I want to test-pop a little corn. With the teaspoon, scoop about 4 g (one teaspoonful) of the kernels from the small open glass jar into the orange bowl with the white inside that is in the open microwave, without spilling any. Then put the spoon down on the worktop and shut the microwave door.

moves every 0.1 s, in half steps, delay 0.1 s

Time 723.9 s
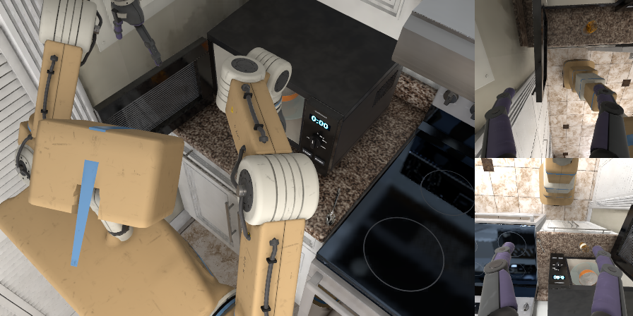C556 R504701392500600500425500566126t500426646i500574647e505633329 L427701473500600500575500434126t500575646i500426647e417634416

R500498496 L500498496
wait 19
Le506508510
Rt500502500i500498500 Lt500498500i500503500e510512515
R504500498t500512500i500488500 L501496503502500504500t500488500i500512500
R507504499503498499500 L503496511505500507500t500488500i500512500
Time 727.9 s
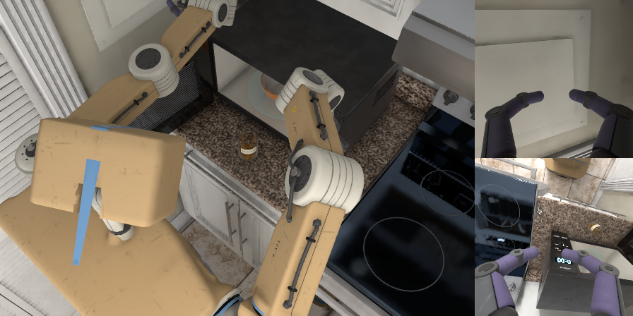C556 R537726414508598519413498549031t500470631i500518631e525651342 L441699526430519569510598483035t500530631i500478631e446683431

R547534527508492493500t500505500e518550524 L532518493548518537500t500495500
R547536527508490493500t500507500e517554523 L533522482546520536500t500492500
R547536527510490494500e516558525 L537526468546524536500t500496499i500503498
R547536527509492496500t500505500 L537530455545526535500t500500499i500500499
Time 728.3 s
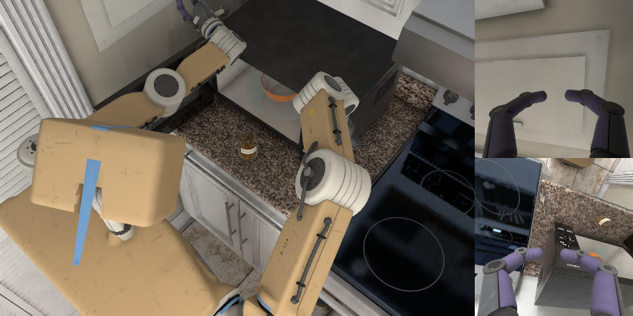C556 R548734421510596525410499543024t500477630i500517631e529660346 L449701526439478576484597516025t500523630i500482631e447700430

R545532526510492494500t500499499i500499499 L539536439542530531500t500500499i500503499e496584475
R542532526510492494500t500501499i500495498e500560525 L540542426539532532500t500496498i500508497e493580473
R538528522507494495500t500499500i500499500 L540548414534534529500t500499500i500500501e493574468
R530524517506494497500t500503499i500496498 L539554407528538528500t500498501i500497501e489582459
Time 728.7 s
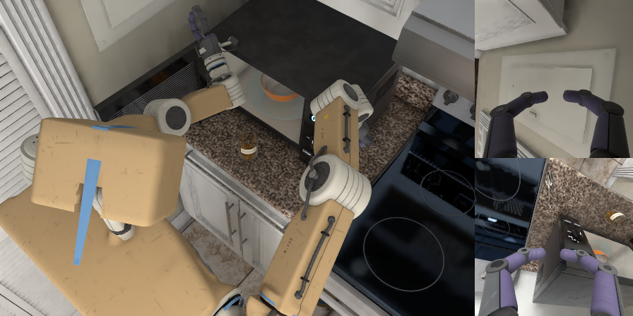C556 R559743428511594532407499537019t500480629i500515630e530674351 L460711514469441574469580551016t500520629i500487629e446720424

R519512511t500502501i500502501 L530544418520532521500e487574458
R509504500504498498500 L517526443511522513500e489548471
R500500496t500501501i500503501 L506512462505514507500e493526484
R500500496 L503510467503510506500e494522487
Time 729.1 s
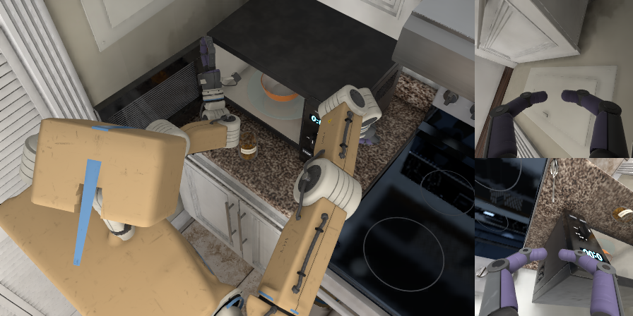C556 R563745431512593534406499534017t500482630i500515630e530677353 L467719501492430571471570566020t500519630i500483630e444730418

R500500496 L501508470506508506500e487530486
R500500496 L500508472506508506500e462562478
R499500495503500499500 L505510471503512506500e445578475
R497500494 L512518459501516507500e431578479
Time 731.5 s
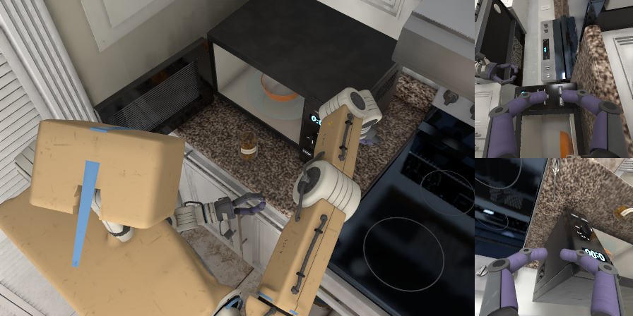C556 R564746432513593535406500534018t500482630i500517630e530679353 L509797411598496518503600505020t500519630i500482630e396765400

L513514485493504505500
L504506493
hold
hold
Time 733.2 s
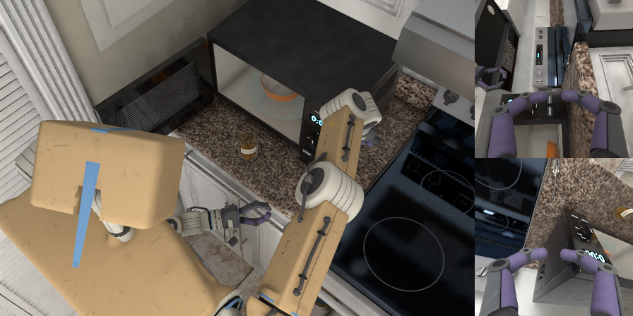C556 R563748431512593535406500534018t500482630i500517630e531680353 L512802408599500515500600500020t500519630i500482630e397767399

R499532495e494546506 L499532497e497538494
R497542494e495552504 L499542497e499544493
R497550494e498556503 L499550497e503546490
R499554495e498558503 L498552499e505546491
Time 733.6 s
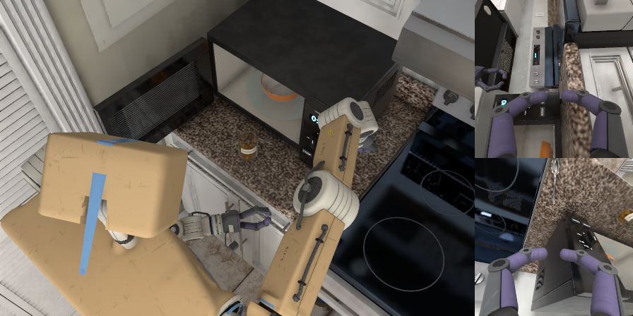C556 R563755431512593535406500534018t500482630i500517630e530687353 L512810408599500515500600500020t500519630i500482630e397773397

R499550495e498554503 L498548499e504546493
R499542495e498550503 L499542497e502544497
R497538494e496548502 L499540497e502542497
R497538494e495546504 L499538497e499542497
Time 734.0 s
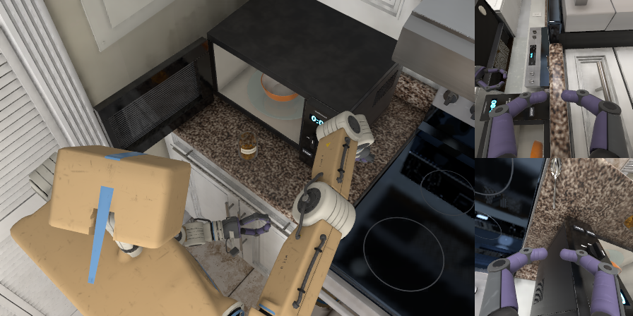C556 R564766431512593536406500534018t500482630i500517630e531697353 L511820408599500515500600500020t500519630i500482630e397783395

R497542494e498548503 L499540497e499544497
R499542495e498548503 L498542499e501544498
R499540495e498548503 L498540499e501544498
R499542495e498548503 L498542499e501544498
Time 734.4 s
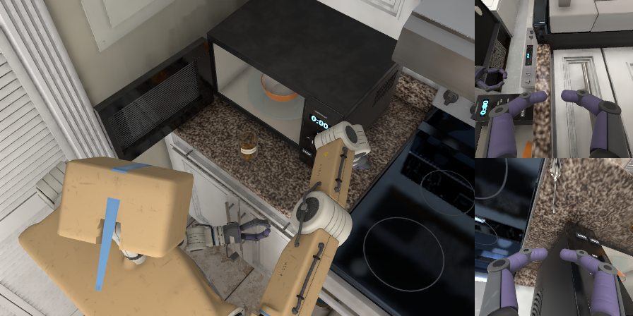C556 R563775431512593535406500534018t500482630i500517630e531706353 L511830408599500515500600500020t500519630i500482630e397792395

R496538495e498546503 L500538500e500544500
R497540494e498548503 L499540497e501544498
R499542495e498548503 L499542497e501544498
R499542495e499546502 L498542499e501544498
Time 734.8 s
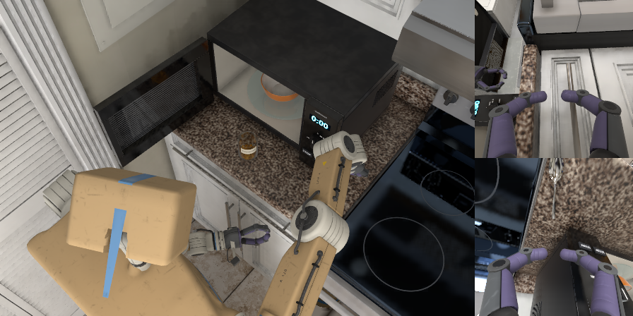C556 R563784431513593535406500534018t500482630i500517630e531716354 L511839408599500515500600500020t500519630i500482630e396802394

R497542494e499548502 L498542499e500546500
R497540494e499546502 L499540497e501544498
R498542496e500548504 L499542497e502544497
R498542496e498546503 L499540497e501544498
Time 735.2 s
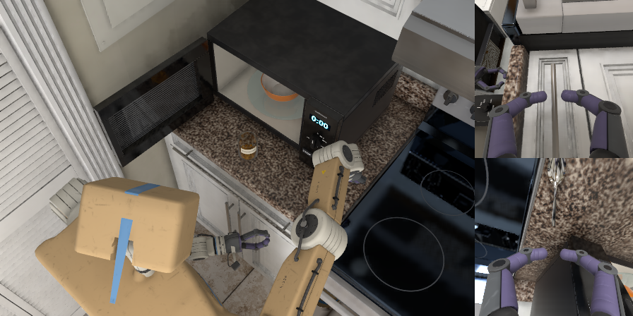C556 R563795431513593535406500534018t500482630i500517630e532727354 L511849408599500515500600500020t500519630i500482630e396813393

R497540494e501546503 L500540500e501544498
R497540494e501546503 L498540499e501544498
R499540495e501546503 L499538497e499544497
R499532495e498542503 L501530498e496544500
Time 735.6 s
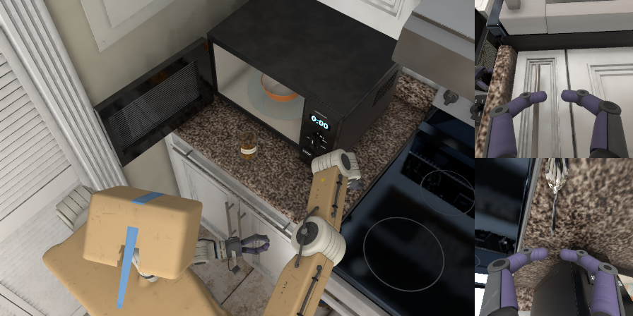C556 R563804431513593535406500534018t500482630i500517630e532736354 L511858408599500515500600500020t500519630i500482630e396823392

R499520495e498534503 L501522498e496538500
R499510495 L498512499e497522498
Le502506497
L498498499
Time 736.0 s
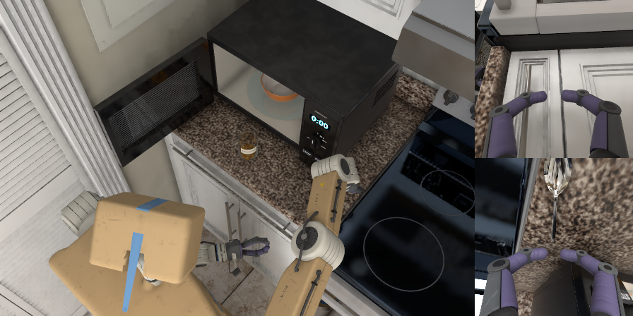C556 R564807431513593536406500534018t500482630i500517630e532740354 L511861408599500515500600500020t500519630i500482630e395828392

hold
hold
hold
R496504495
R496512495
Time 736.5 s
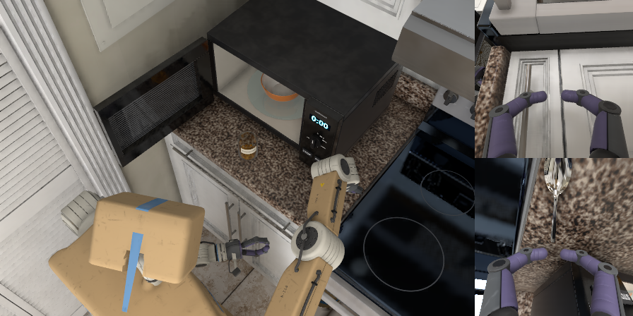C556 R564807431513593536406500534018t500482630i500517630e532740354 L511861408599500515500600500020t500519630i500482630e395828392

R499524495
R500532496
R499532495500502500500
R499524495
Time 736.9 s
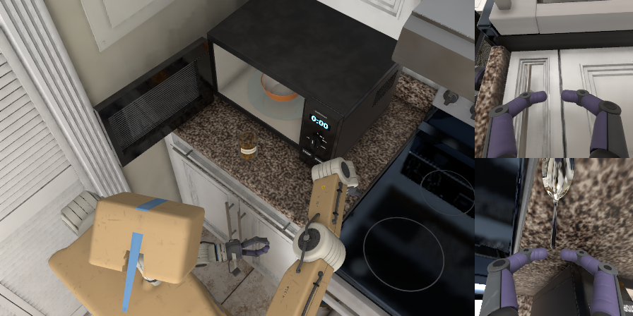C556 R563812431512593535406500534018t500482630i500517630e534743354 L511861408599500515500600500020t500519630i500482630e395828392

R498518496
R498512496
R498506496
R499502495
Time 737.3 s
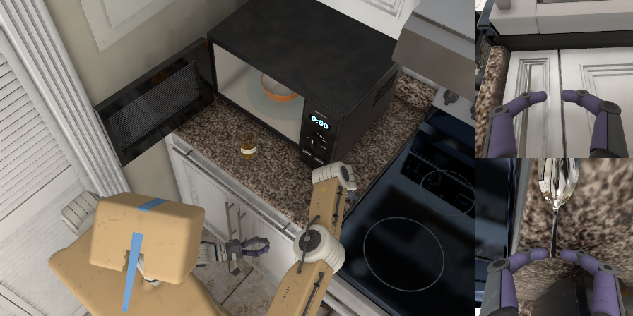C556 R564817431513593535406500535018t500482630i500517630e534745354 L511861408599500515500600500020t500519630i500482630e395828392

hold
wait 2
R496502495
R498504496t500505500i500495500
hold
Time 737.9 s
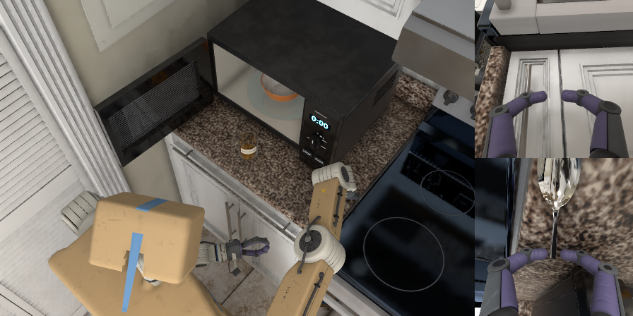C556 R564817431513593535406500535016t500483630i500516630e534745354 L511861408599500515500600500020t500519630i500482630e395828392

R496504495
Rt500503501i500496501
Ri500496501
Rt500502501i500496501
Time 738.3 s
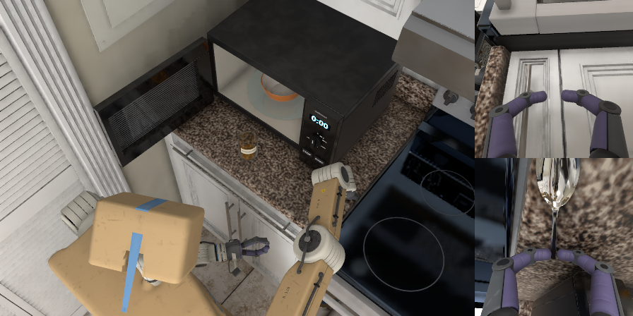C556 R564817431513593535406500535007t500488629i500512630e534746354 L511861408599500515500600500020t500519630i500482630e395828392

Rt500503501i500496501
Ri500496501
Rt500500499i500498499
Rt500501498i500495497
hold
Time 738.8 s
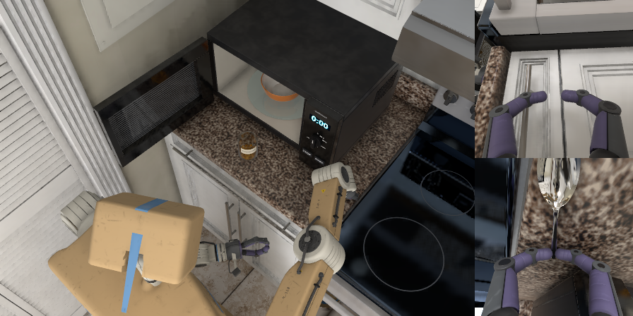C556 R564817431513593536406500535003t500490630i500509631e534745354 L511861408599500515500600500020t500519630i500482630e395828392

R499504495t500503499i500495498
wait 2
R499502495
R497500494498498499500
R490498497498494499500
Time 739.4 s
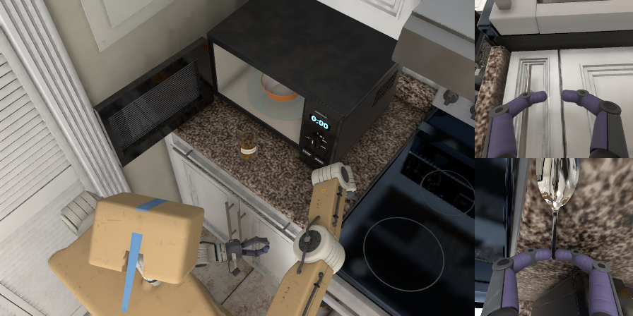C556 R563817431513593535406500535003t500489629i500509630e534746354 L511861408599500515500600500020t500519630i500482630e395828392

R480496498500488500500
R469496498500478500500
R462496499500470500500i500496498
R453496498500466500500t500502499i500497498
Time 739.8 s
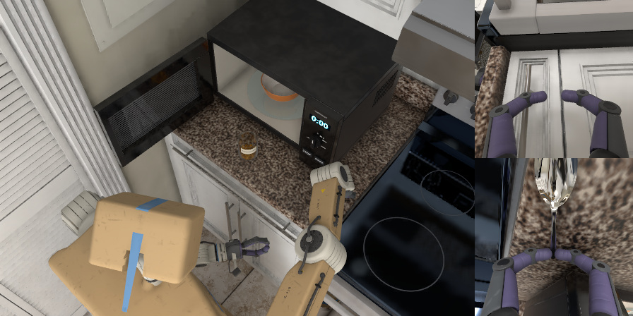C556 R560817431510593536404500526003t500489630i500509630e535744353 L511862408599500515500600500020t500519630i500482630e395828392

R449496496502462501500
R447496495502462501500
R448498494500462500500
R448496491500460500500
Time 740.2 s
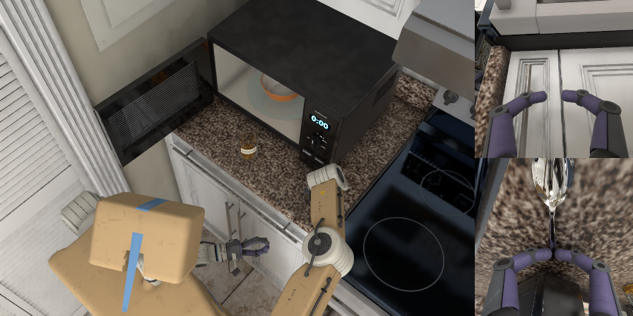C556 R550817431501593538400500500003t500489630i500509630e538741351 L511861408599500515500600500020t500519630i500482630e395828392

R450496490499462502500
R457498491499462502500
R459500491499460502500
R465498489500460500500
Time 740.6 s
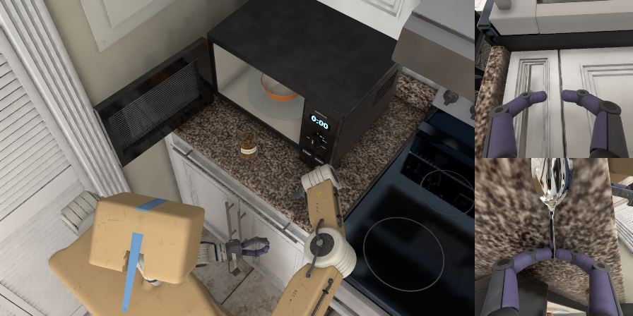C556 R540817430490593536404500473003t500489630i500509630e539740350 L511861408599500515500600500020t500519630i500482630e395828392

R467496488500462500500
R471496486500462500500
R473496487501462503500
R475498483499462502500
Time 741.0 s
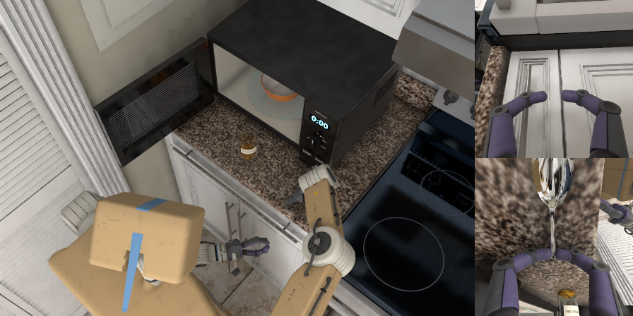C556 R533816428481593532415500447003t500489630i500509630e538739350 L511861408599500515500600500020t500519630i500482630e395828392

R476498482500462500500
R477498480500460500500
R478498478500460500500
R480496479500462500500
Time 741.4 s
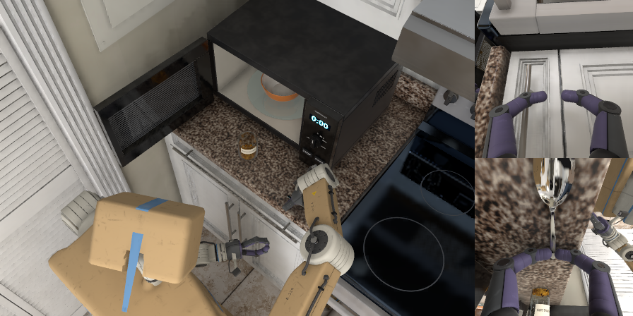C556 R527817425472593525434500425003t500489630i500509630e537738351 L511861408599500515500600500020t500519630i500482630e395828392

R481496477500462500500
R484498475500462500500
R485498473499462502500
R488496472499462502500
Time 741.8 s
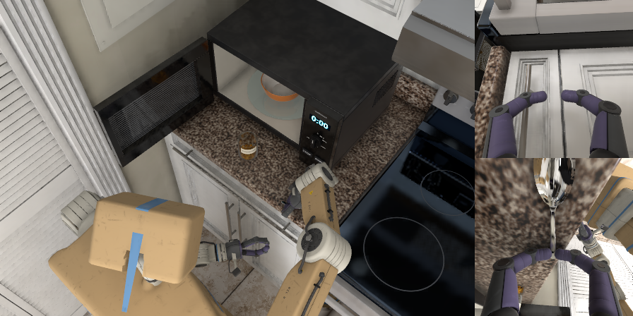C556 R524816421467593516457500410003t500489630i500509630e535737351 L511861408599500515500600500020t500519630i500482630e395828392

R490496473500460500500
R493498473500460500500
R495498472500462500500
R497498473500464500500
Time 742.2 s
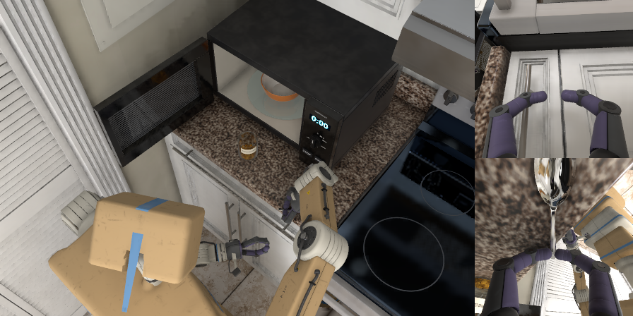C556 R521816415463593506484500401003t500489630i500509630e533735352 L511861408599500515500600500020t500519630i500482630e395828392

R499498474500466500500
R499498477500472500500
R501500482500478500500
R500500488499486502500
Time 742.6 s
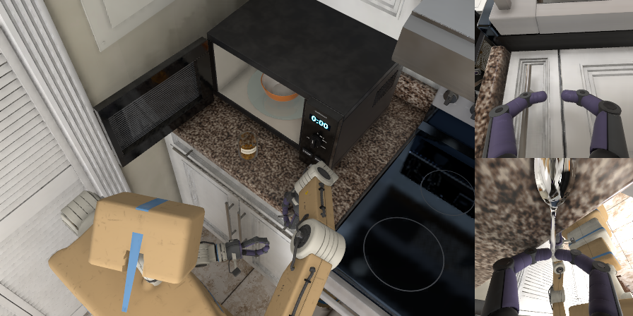C556 R521816410463593497509500400003t500489630i500509630e532734353 L511861408599500515500600500020t500519630i500482630e395828392

R499500495500494500500i500498500
Rt500501500i500499500
Rt500499500i500501500
Rt500496500i500503499
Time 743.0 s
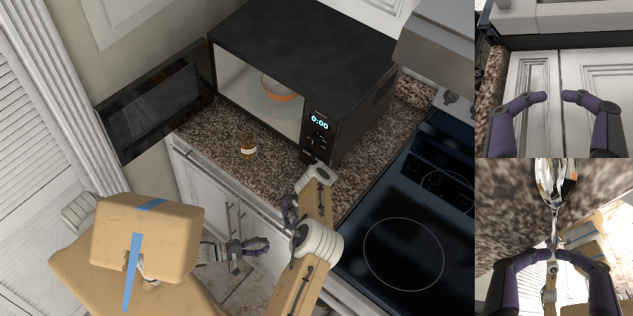C556 R521817409463593494515500401003t500489630i500509631e531734353 L511861408599500515500600500020t500519630i500482630e395828392

Rt500494500i500506499
Ri500506500
Rt500498500
hold
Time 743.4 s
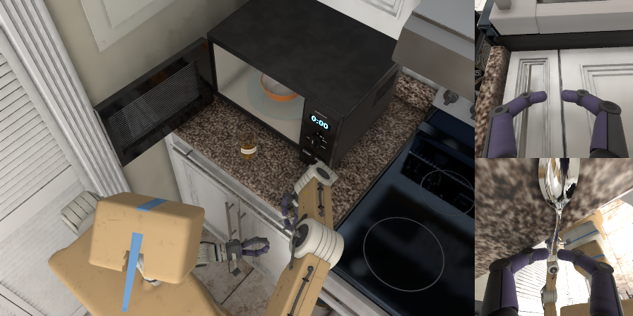C556 R521817409463593494515500401013t500484630i500513630e531734353 L511861408599500515500600500020t500519630i500482630e395828392

hold
R499488497
R499476497i500501500
R498460496
R498450496
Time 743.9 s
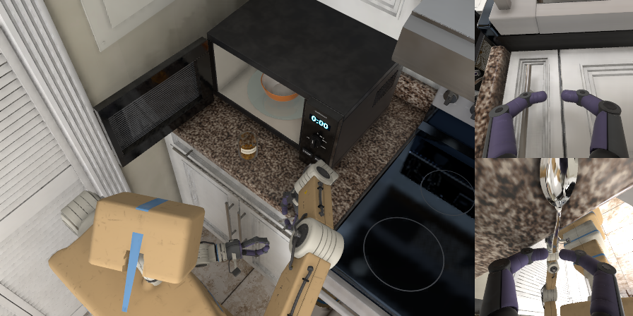C556 R521815409463593494515500401015t500484630i500515630e531733353 L511862408599500515500600500020t500519630i500482630e395828392

R499456497
R499468497
R499482497
hold
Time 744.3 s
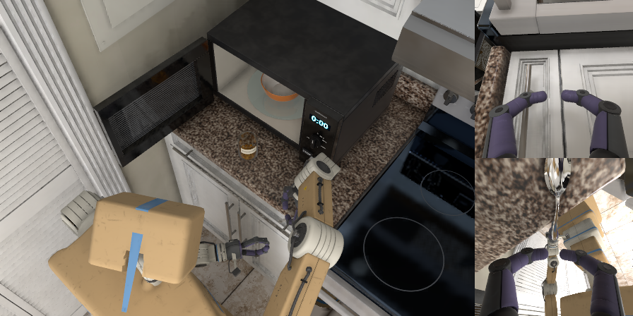C556 R521807409463593495515500401016t500484630i500516630e530729351 L511862408599500515500600500020t500519630i500482630e395828392

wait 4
R499496497
hold
hold
R498498499
hold
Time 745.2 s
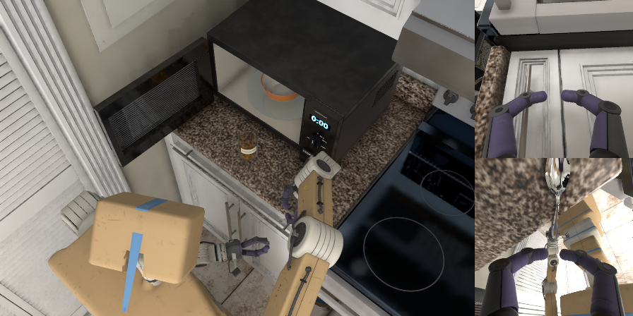C556 R522806409463593494515500401016t500484630i500516630e530728351 L511861408599500515500600500020t500519630i500482630e395828392

Ri500500501
Rt500493507i500507507
Rt500476516i500524516
Rt500456517i500539517
Rt500451509i500546510
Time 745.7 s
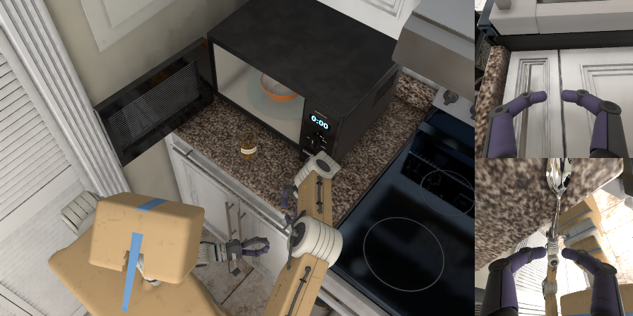C556 R521806410463593494515500401042t500470642i500529642e529729352 L511861408599500515500600500020t500519630i500482630e395828392

Rt500466501
Rt500482498i500523498
Ri500511498
Rt500497499
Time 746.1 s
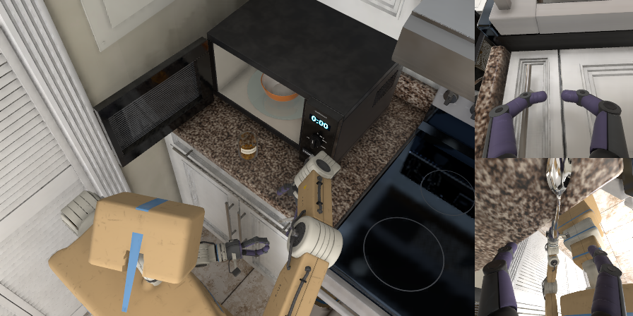C556 R521806410463593494515500401126t500427647i500571648e529729352 L511861408599500515500600500020t500519630i500482630e395828392

Rt500505500i500495500
R499496497497506501500t500512500i500488500
R498494499496514500500t500512500
R495490501494528499500t500510499i500491499
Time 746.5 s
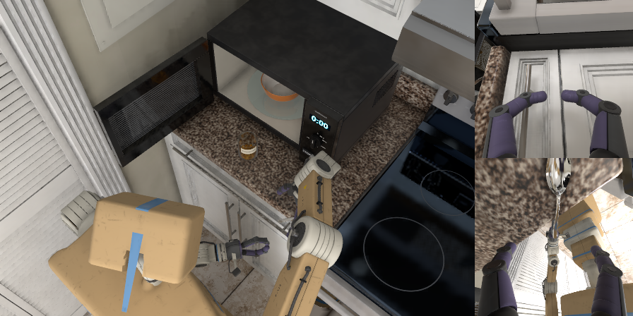C556 R521806410463593494512499401115t500434647i500565648e529729352 L511861408599500515500600500020t500519630i500482630e395828392

R493488505491540500500t500507499i500490499
R492486507488554500500t500505500i500490500
R491484511486564501500t500505500i500496500
R489482515486570504500t500506500i500495500
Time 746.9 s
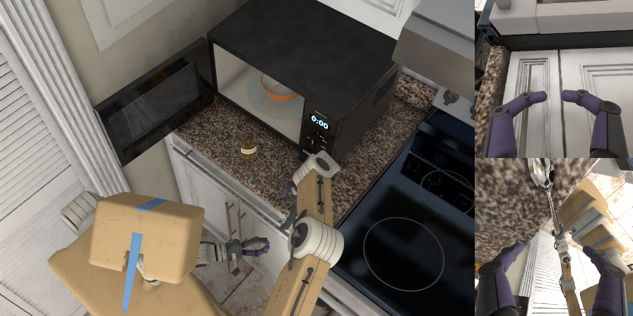C556 R520804411462592499486493401096t500443646i500555647e530728351 L511861408599500515500600500020t500519630i500482630e395828392

R487484515487572506500t500497500
R487484515486576508500t500500501i500490500
R486486517485574510500t500502500i500498500
R485486519489574512500t500505500
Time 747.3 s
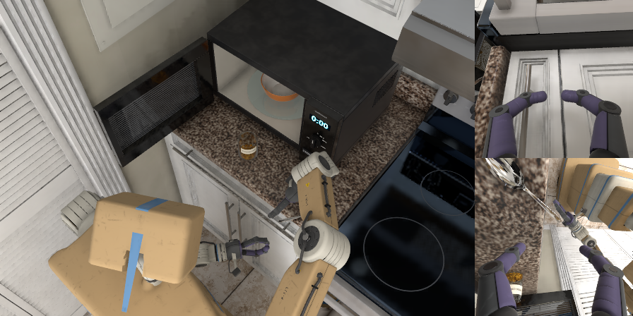C556 R518801416461591510439482423090t500443646i500550647e534729349 L511861408599500515500600500020t500519630i500482630e395828392

R484486521489574515500t500502500i500501500
R484488521490574517500t500502500i500502500
R483490522491572520500e528520488
R484490523492570523500
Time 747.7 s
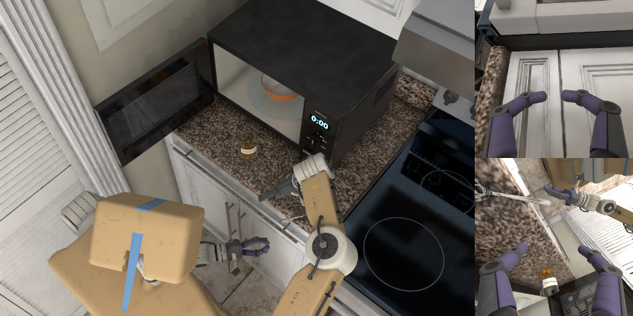C556 R515798422460588526410467473084t500448647i500549647e541733346 L511862408599500515500600500020t500519630i500482630e395828392

R484490523491570527500
R484494523492570530500
R483494522493570533500
R484496523495568534500
